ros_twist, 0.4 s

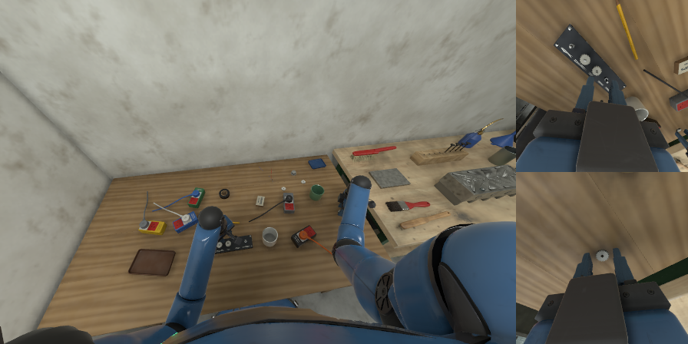R 479 -507 25, 0 0 -100, 88 -48 0, 40. L 398 84 112, 13 -6 -99, 60 -79 12, 30. Base. Camera 108 -12 831, 65 -10 -75, -15 -99 0

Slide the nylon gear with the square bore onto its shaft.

right_twist: {linear: {x: 0.000, y: -0.003, z: -0.031}, angular: {x: -0.02, y: 0.01, z: -0.08}}
right_gripper: {position: 0.040}
left_twist: {linear: {x: 0.000, y: 0.000, z: 0.000}, angular: {x: 0.00, y: 0.00, z: 0.00}}
left_gripper: {position: 0.029}
cmd_vel: {linear: {x: 0.000, y: 0.000}, angular: {z: 0.000}}
